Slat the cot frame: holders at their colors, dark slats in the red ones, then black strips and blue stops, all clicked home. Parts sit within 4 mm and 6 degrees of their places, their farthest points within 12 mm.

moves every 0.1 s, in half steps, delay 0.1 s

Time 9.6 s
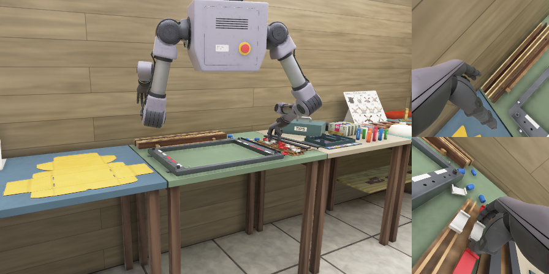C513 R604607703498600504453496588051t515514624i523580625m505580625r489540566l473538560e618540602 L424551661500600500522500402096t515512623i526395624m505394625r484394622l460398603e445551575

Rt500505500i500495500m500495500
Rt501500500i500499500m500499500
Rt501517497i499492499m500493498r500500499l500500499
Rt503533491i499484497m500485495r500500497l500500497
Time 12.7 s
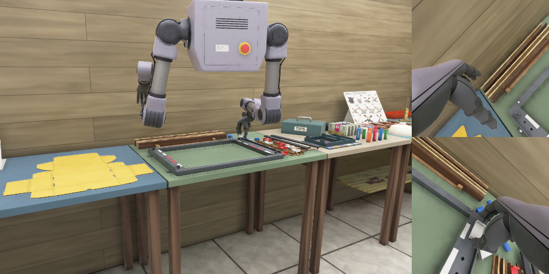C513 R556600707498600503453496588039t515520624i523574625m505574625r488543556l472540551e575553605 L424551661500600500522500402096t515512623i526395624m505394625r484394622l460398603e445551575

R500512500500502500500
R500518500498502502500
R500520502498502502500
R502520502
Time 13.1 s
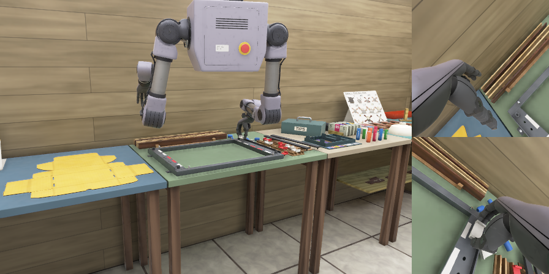C513 R556602707498600502454497589039t515520624i523574625m505574625r488543556l472540551e575552605 L424551661500600500522500402096t515512623i526395624m505394625r484394622l460398603e445551575

R500518500
R500516498
R500514498
hold
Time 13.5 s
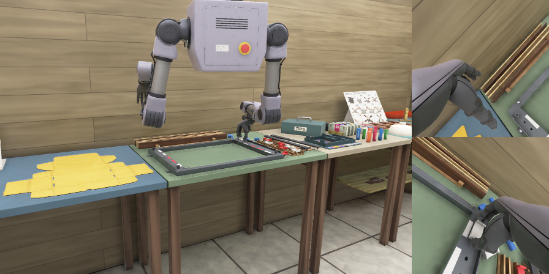C513 R557605708497600502455496589039t515519624i523574625m505574625r488543556l472540551e575552606 L424551661500600500522500402096t515512623i526395624m505394625r484394622l460398603e445551575

hold
hold
R500508500t503524494i499489498m500489497
R500502500500500500500t500501500i500499500m500499500
Rt500499500i500501500m500501500
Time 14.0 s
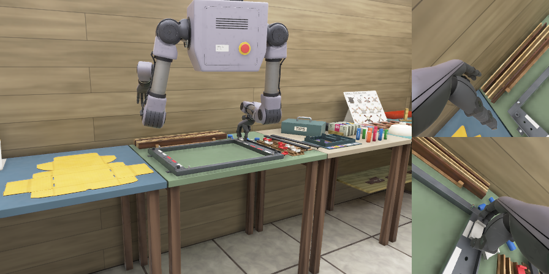C513 R557605708497600503455496589040t515519624i523573625m505574625r488543556l472540551e575552606 L424551661500600500522500402096t515512623i526395624m505394625r484394622l460398603e445551575

R500502500
Rt500501500i500502500m500502500
R500498500t500501499i500503500
R500486500t500497499i501507500m500506500
R500474500t501493500i501511501m500510501r500498505l500499504
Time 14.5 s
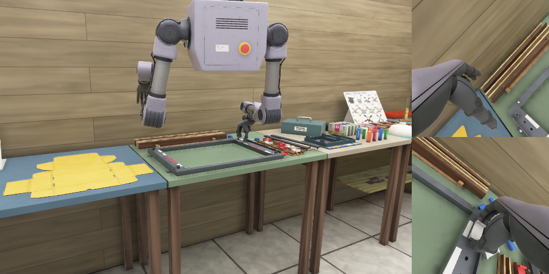C513 R557605708497600503455496589044t514516624i523574625m505575625r488543556l472540551e575552605 L424551661500600500522500402096t515512623i526395624m505394625r484394622l460398603e445551575

R502474494498500498500t501495500r500497506l501497505
R507480484494500496500t500499500i500503500m500503500r500498507l501498506
R511490473490500493500i500498500m500498500r500499505l500499504
R516500469488500491500t500502500i500496500m500496500r500500504l500500503
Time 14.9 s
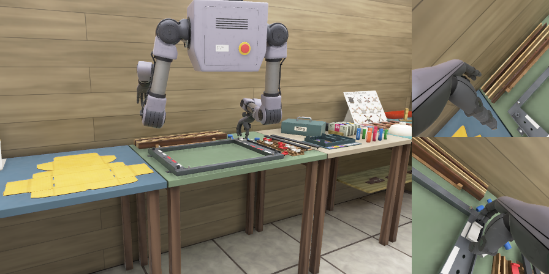C513 R557600706498600501455498589058t515511624i524584625m505584625r489540562l473538556e575553605 L424551661500600500522500402096t515512623i526395624m505394625r484394622l460398603e445551575

R511514473490502493500l500500502
R507526482492502496500m500499500
R503530488496500498500
R502528494
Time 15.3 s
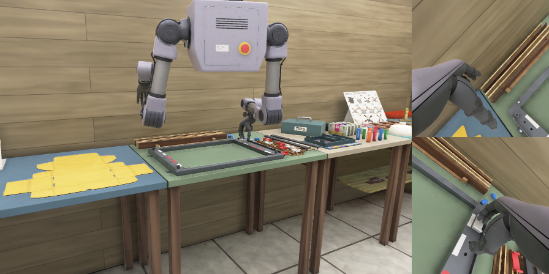C513 R560601701502600495455506589053t515513624i524581625m505580625r489540565l473538559e576553602 L424551661500600500522500402096t515512623i526395624m505394625r484394622l460398603e445551575

R503532490
R503536488
R503538486
R505540484i500503501
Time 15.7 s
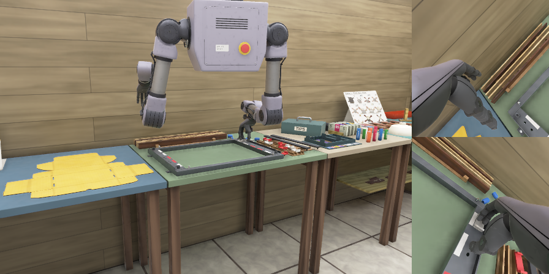C513 R560604701502600496455504589051t515513624i523579625m505579624r489540566l473538559e576553601 L424551661500600500522500402096t515512623i526395624m505394625r484394622l460398603e445551575

R505540482m500505502
Ri500505502m500506503
Ri500506502m500507503
Rm500508503
